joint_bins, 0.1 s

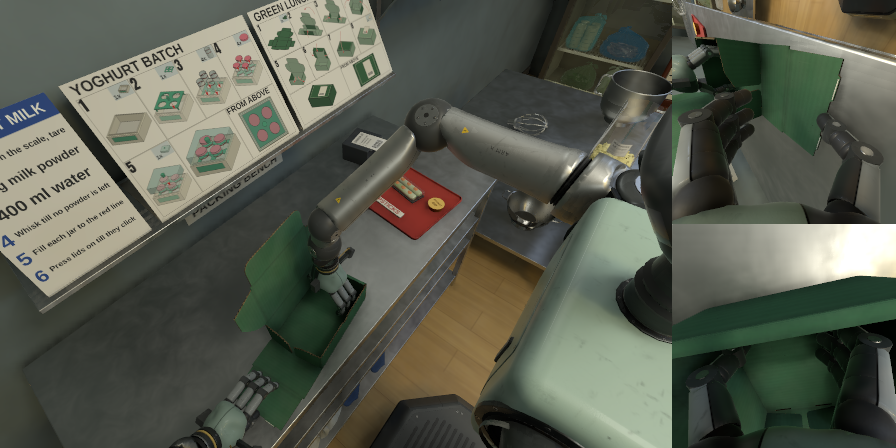R joints 95 6 -127 85 -54 9 -12, 520 -36 20, -1 0 -100, -100 -2 1, 76, tips 0 -48 145, 23 46 146, 0 46 146, -23 46 147. L joints 75 71 -112 97 -26 33 38, 468 268 52, 11 -76 -64, -8 63 -77, 74, tips 0 49 145, 23 -44 147, 0 -43 147, -23 -44 147. Torso joints 762. Base. Camera 174 314 886, 44 -49 -76, -77 -63 -4

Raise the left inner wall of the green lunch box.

128 128 128 128 128 128 128 163 128 129 128 128 128 128 128 128 128 128 128 128 129 129 128 129 127 128 128 151 128 127 128 128 128 128 128 128 128 128 128 128 128 128 128 128
